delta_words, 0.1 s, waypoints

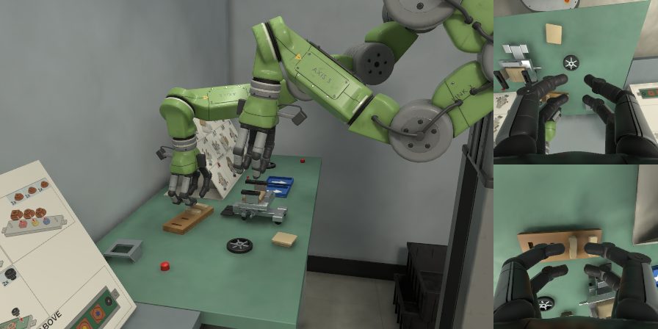R -146 393 962, 6 99 12, 42 -13 90, 25, tips 18 -22 131, 18 19 130, -18 20 131, -18 -20 131. L 8 246 779, -17 99 3, -33 -3 -95, 23, tips 19 20 147, 18 -20 147, -18 -20 147, -18 19 146. Base. Camera 1245, 0 29 96, 100 1 0

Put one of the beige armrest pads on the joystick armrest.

R down 16 near 1 close 4t500502499i500497499m500496498r500504498 L right 0 open 1t500500500i500499500m500500499r500500500 B500500500
